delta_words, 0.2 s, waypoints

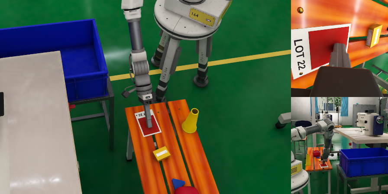R 113 1198 723, 21 75 -62, 24 -66 -71, 0. Camera 1667, 7 81 58, 100 -8 0

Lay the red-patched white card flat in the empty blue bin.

R right 5 down 4 away 71 tipaway 1
